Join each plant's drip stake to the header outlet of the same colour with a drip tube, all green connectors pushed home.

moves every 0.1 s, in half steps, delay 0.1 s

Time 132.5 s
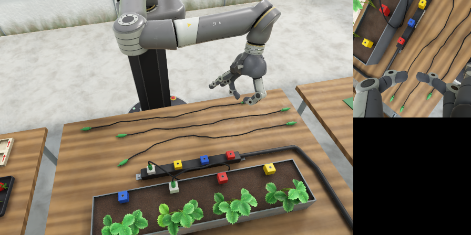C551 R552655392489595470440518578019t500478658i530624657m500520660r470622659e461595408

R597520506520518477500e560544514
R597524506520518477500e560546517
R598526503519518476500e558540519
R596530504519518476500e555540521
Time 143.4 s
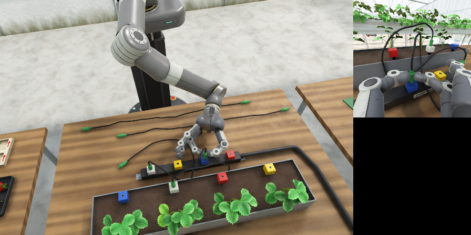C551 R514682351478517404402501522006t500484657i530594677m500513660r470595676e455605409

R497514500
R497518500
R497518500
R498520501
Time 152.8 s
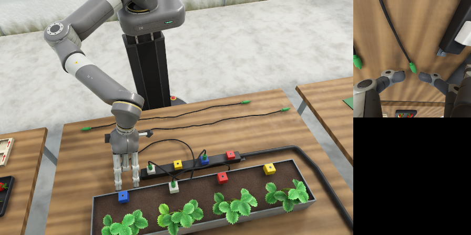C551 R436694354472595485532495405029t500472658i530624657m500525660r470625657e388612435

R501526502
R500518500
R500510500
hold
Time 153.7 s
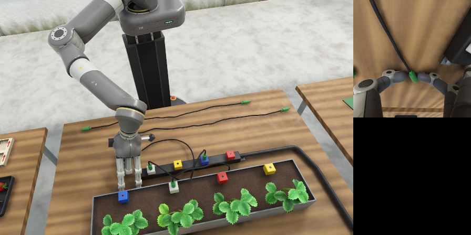C551 R436699354472595486532495405024t500475657i530624657m500522660r470625657e390616435

Rm500495500
Rt500502501m500495500
Rt500503501m500495500
Rt500503501m500495500
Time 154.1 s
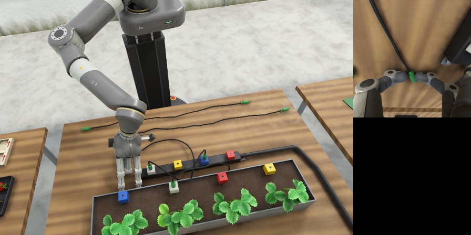C551 R436699354472595486532495405016t500477657i530624657m500516660r470625657e390616435

Rt500504501m500495500
Rt500499500m500499499
Rt500506497i500497503m500488493r500496503
Rt500513493i500493506m500478485r500493506
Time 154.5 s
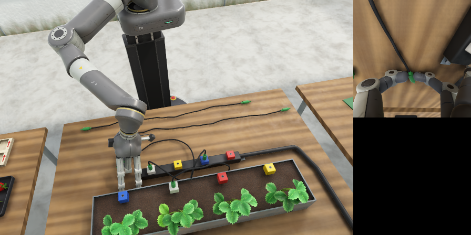C551 R436699354472595485532495405010t500479657i530624657m500513661r470625657e390616435

Rt500518490i500493506m500472479r500492506
Ri500492506r500492506
R501498502t500518491i500492506m500471479r500492506
R503488503r500492505
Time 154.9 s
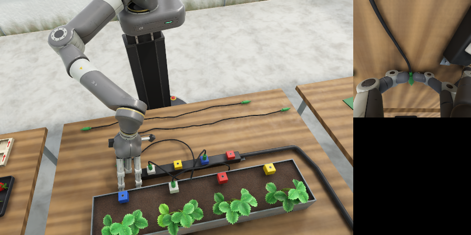C551 R437700353473595485532494405006t500482655i530622660m500511659r470616663e390616436

R504474505t500517491i500492506r500492505
R505460506501500502500t500515492i500492506m500472479r500492505e498476494
R508458506t500512494i500492505m500476484r500492505e498476494
R505464506t500509496i500492505m500481488r500492505e496480498
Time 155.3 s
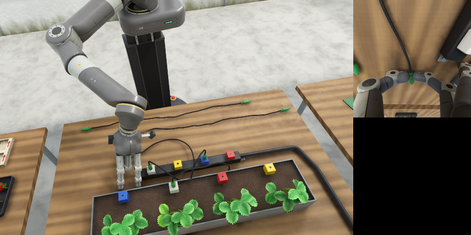C551 R438694354473595485532494405006t500482656i530613666m500511660r470607670e389613435

R504476505t500506498i500492505m500485491r500491504
Rt500507497i500492505r500491504
R502498499i500492504
Ri500494503r500498501
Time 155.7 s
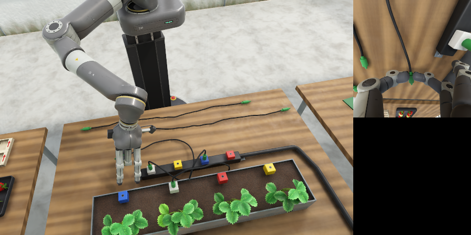C551 R438689355472595485532494405006t500482657i530603673m500511660r470596675e388610435

hold
Ri500496502
Re499488498
Re499462493
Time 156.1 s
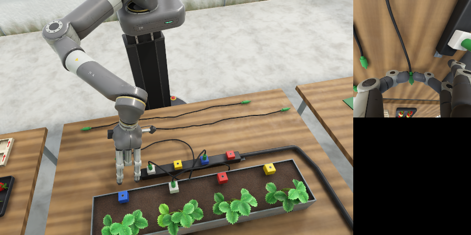C551 R438689355472595485532494405006t500482657i530596676m500511660r470594676e388609435

Re501444489
Rt500508496m500483489r500501500e505438485
Rm500484489e510438484
Rt500509495m500482488e510440487
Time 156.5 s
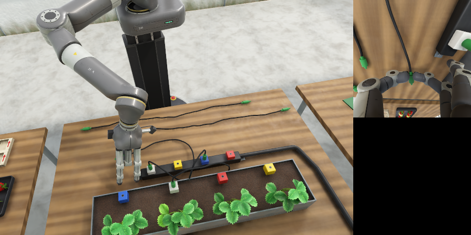C551 R438689355472595485532494405006t500482657i530595677m500511660r470594676e389599432

Rt500511494m500479485e512442490
Rt500513493m500476483e516442488
Rt500511495i500499500m500479486r500499500e519444489
Rt500509496m500482488r500498501e521446490
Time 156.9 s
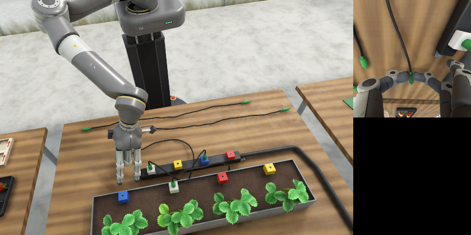C551 R438689355472595485532494405006t500482657i530595677m500511660r470595676e392586429

Rt500507497i500499500m500485490e525448489
Re525454489
Ri500501500r500501500e528456489
Re532450491
